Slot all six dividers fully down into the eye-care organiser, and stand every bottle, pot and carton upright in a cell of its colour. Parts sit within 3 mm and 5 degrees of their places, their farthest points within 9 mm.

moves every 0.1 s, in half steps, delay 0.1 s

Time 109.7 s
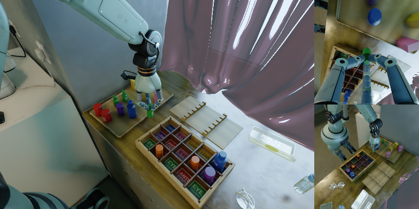C543 R493613365499600500577501564011t500487646i512507646m488507647e448497315

R548500405
R548500405
R550498403
R550500405
R550500405
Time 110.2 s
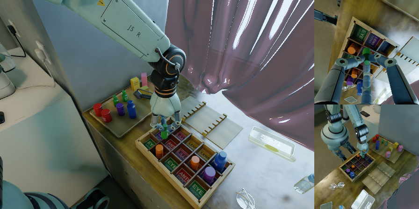C543 R507613339499600500577501564011t500487646i512507646m488507646e450494306

R550500405
R548500405
R548500405
R546500409
R541502423
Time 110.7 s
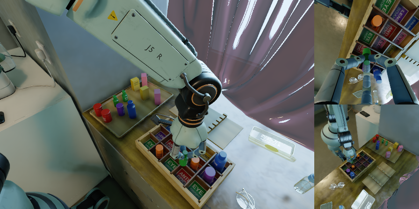C543 R520613313499600500577501564011t500487646i512507646m488507646e456495299

R532506438
R520510461
R509514481
R504510494
hold
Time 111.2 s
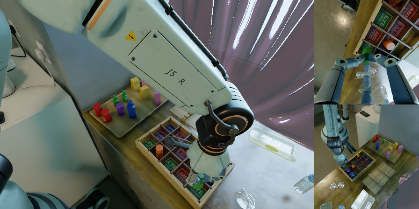C543 R528615299499600500577501564011t500487646i512507646m488507646e462497295

hold
hold
hold
R500510500
R498522500502500500500
R498532500502500498500
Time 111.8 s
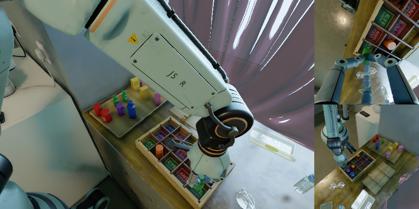C543 R528617298500600499577501564011t500487646i512507646m488507646e463497295

R500538498502500498500
R500534500
R500528500t500505497i492496496m509495495
R500520500t500502500i497499499m503498499
R500512500t500499500i501501500m499501500
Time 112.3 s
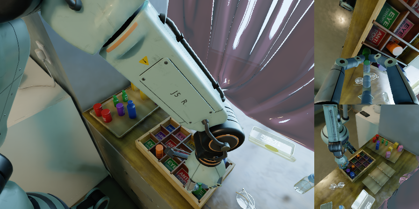C543 R528625298500600501577499564011t500487646i512507646m488507646e467500295

Rt500497500i503502500m497502500
hold
Rm498501500
Rt500499500
R500498500t500494500i505503500m495503500
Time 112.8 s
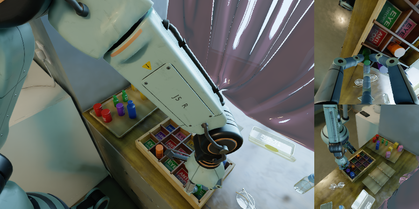C543 R528627298500600501577499564018t500483646i515508646m485509647e468501296

R500482500t500487500i511507500m489506500
R498468502t500488500
R489466509
R479474519
R460486539
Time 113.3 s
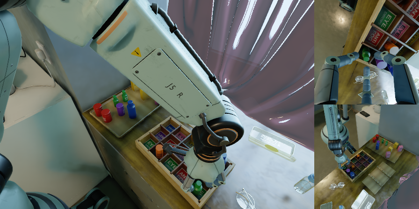C543 R526621300501600501577499564043t500470646i526515646m475515647e464498295

R441496556
R428498567
R423500573
R423500573
R419500575
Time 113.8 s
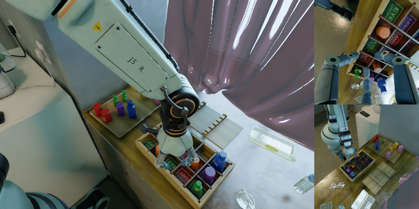C543 R507620318501600500577499564044t500470646i526515646m474515647e451492300

R419500575
R419500575
R419500577
R421498577
R421500575500500504500
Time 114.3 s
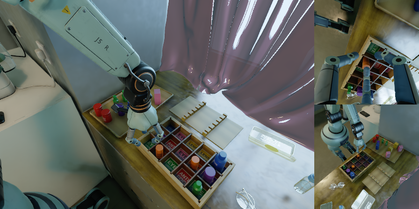C543 R486620336501600500577499564044t500470646i526515646m474515647e443490303

R421500575
R421500575
R419500577
R419500577
R421500577
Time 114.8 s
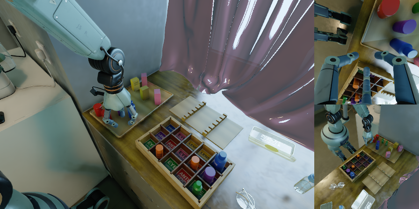C543 R464620357501600499577500564044t500470646i526515646m474515647e437490308

R423500573
R426502569
R441504556500500502500
R459504543
R477510523
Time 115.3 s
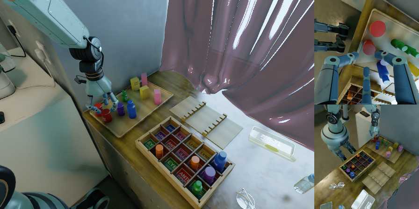C543 R445620374500600499577501564044t500470646i526515646m474515647e433493317

R491514509
R498510502
hold
hold
hold
hold
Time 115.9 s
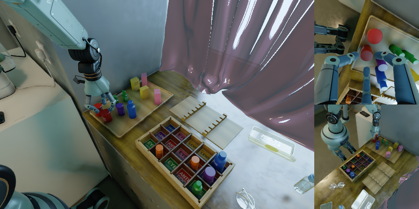C543 R443622376500600499577501564044t500470646i526515646m474515647e433495320

R502510500
R502518500
R500526502
R500530500t500504500i496498500m504497500
R500522500
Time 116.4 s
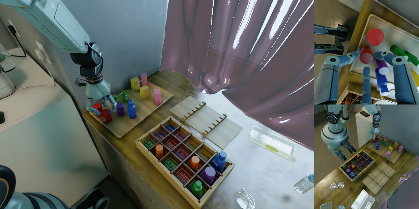C543 R444627376500600499577501564044t500470646i526515646m474515647e434496322

R500514500t500504500i496498500m504497500
Rt500504500i496498500m505498500
Rt500504500i496498500m505498500
Rt500501500i498499499m502499499
Rt500504498i494496497m506496497
R500498500t500507497i490494496m510494495
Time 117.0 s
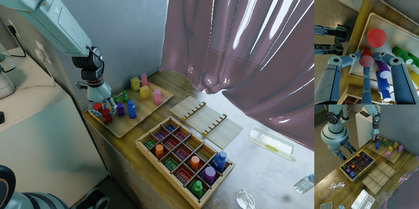C543 R444629376500600499577501564034t500475647i522513647m479512647e434498325

R500486500t500508497i489494496m511493495
R502468498
R509440491i490495496
R521422483t500508497
R538430466
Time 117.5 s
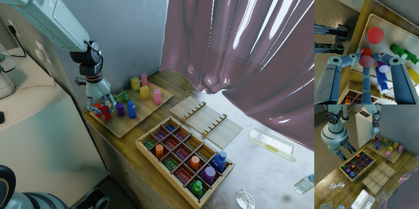C543 R445620375500600499577501564032t500475646i521512646m479511646e433492316

R555452448
R568476438
R576492433
R580500429
R578500431
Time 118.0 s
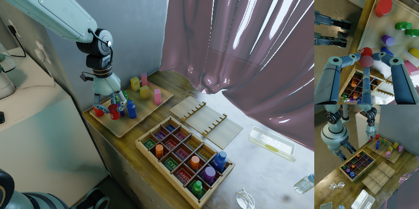C543 R460611361499600500577501564032t500475646i521512646m479511646e433488305

R578502429
R578500429
R578500431
R580502431
R580502429
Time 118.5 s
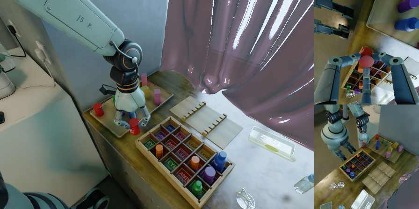C543 R483611340499600500577501564032t500475646i521512646m479511646e438488300

R578500429i491494496
R580500429
R582502429
R578504431
R574506435
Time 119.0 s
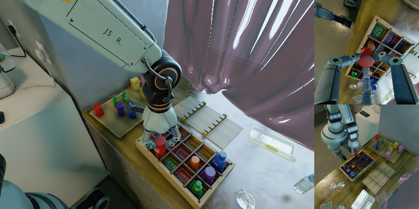C543 R505611321499600500577501564032t500475646i521512646m479511646e447490299

R564520442
R549532455
R530530474
R515520489
R506510496
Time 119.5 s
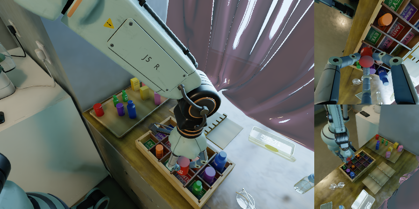C543 R518616310499600500577501564032t500475646i521512646m479511646e456494298

R500504498
hold
hold
hold
R500510500
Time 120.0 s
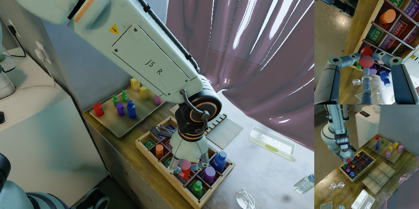C543 R519618309499600500577501564032t500475646i521512646m479511646e457495298

R500522500
R500532500
R500536500
R500534500
R500528502t500506498i493496497m508495497
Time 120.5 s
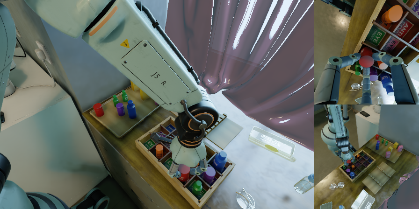C543 R519625309499600500577501564032t500475646i521512646m479511646e461498299

R500518500t500502499i498498499m503498499
R500510500t500499500i501501500m499501500
R500504500t500497500i503502500m497502500
R500502500t500497500
hold
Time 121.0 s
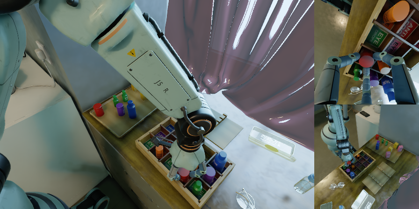C543 R519629309499600500577501564037t500473646i523513646m477513647e464499300

Ri501501500m498501500
R500496500i501501500
R500484500m499501500
R498466502
R491440513498498500500
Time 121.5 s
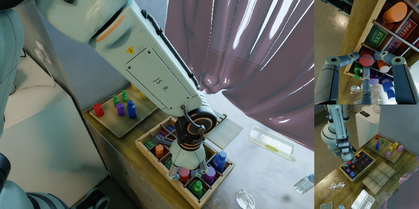C543 R519625309499600500577501564042t500471646i525515646m475514647e462498300

R480424527498496500500t500504500i496497500m505498500
R463444548500492500500
R448474567500490500500t500504500m505497500
R439492580500488502500t500504500i496498500m504497500
R435498586500486502500t500504500i496498500m503498500
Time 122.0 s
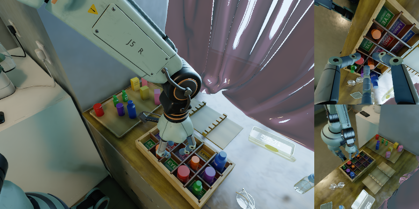C543 R507613324500600499571501570031t500476646i521512646m480511647e448492301

R435500586502484500500t500501500i498499500m502499499
R433500586502486502500t500504498i494497497m507496497
R432500591502486502500t500501499i498499499m502499499
R434500590502486500500t500504499i495497498m505497498
R434500588502484500500t500506498i493496497m507496497
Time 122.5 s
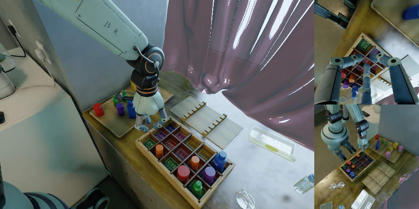C543 R491613345500600499562501578021t500480645i516509645m485509645e443491304

R434500588500484502500t500506498i492495497m508495497
R434500588500486502500t500496502i504502503m495503503
R434500588502486502500t500495503i507504504
R435500586502486502500
R435500586502486502500m497502501
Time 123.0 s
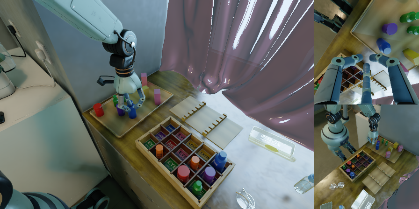C543 R473613369500600498550501586021t500480646i515509646m485509646e440493312

R434502588502486502500
R433502586500486502500
R437502582500486500500
R445504576502486500500
R460518557502490502500
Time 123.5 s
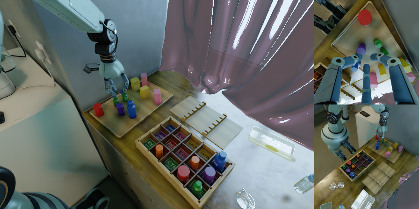C543 R453614394500600498537501593024t500480647i517510647m483510647e436500327

R472532536502494502500
R487532519
R494522506
R500512500500500500500
hold
